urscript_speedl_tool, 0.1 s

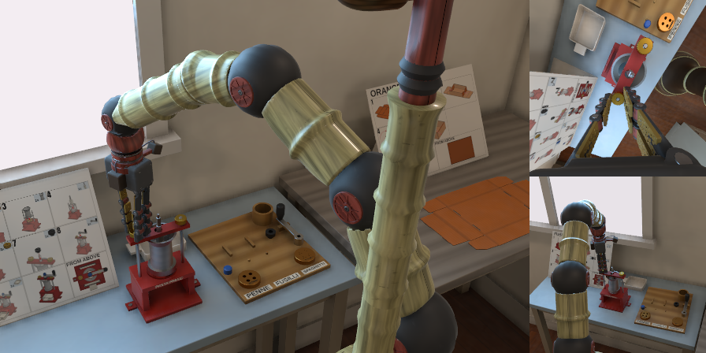R -258 889 1129, 1 100 0, 85 -1 -53, 25. Camera 1118, 2 55 83, 100 -3 0

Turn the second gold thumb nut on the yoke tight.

speedl(in_tool([0.003, 0.003, 0.000, -0.01, 0.00, 2.20]), a=5)
rq_move(255)
